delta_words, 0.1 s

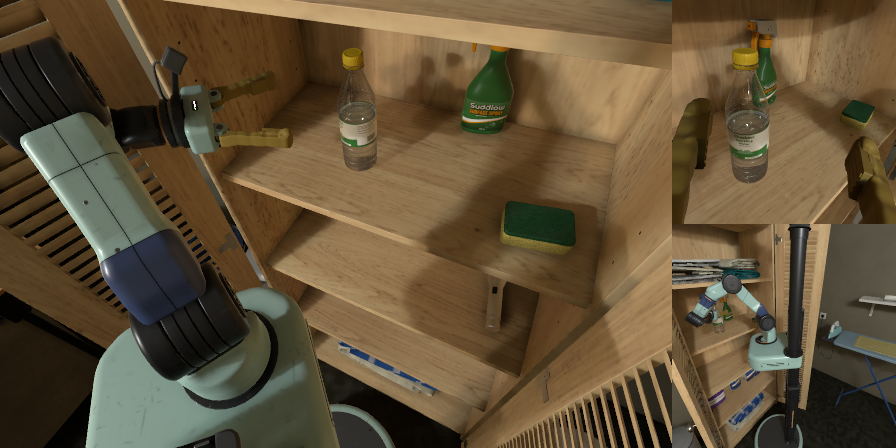R -119 300 449, 95 13 28, 26 19 -95, 100. Camera 1611, -9 78 61, 99 11 0

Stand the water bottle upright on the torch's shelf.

R right 2 down 11 away 16 tipnear 5 ccw 3 tipright 7
